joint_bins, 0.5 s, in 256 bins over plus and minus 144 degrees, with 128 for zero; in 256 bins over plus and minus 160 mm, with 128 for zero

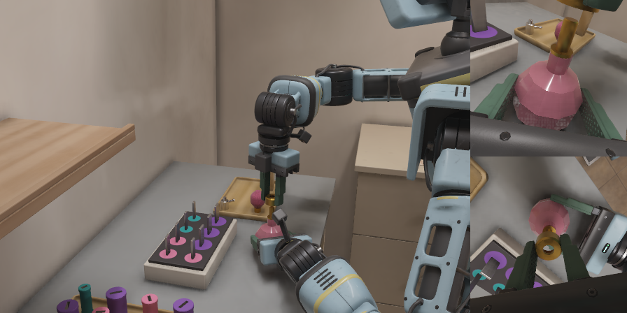R joints 108 -6 -87 80 -95 92 -163, 433 116 141, 0 0 -100, -93 36 0, 30. L joints 21 44 -32 120 -115 19 -31, 430 118 36, 58 -76 -27, -79 -61 0, 75. Torso joints 446. Base. Camera 83 1128 660, 37 -85 -37, -92 -40 0

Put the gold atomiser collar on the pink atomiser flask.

127 128 127 128 127 127 128 57 128 128 128 128 128 128 128 151 128 128 128 128
